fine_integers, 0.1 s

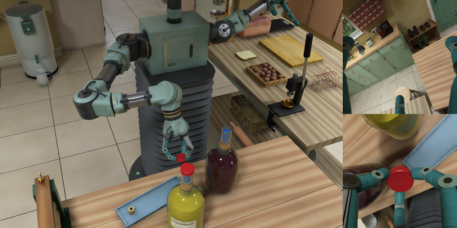R 528 -161 179, 38 8 -92, -83 -42 -38, 37, tips 0 -27 146, 24 14 146, -23 13 146. L 346 346 588, 97 0 -23, -1 -100 -4, 142, tips 0 82 147, 71 -41 147, -71 -41 147. Base. Camera 1276 -485 1027, -73 28 -63, 35 94 0
52800,-16134,17861,-24036,15090,-4173,3729,0,-2655,14615,2384,1396,14595,-2251,1254,14640,34610,34567,58828,-24459,534,-19328,14210,0,8201,14657,7109,-4105,14652,-7109,-4104,14653,0,0,0

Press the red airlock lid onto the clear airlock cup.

53177,-13540,22870,-24786,12916,-5054,2231,0,-1753,14280,1196,711,14087,-1033,604,14124,34612,34571,58836,-24471,521,-19331,14210,0,8202,14656,7110,-4105,14652,-7110,-4105,14652,-2,1,1
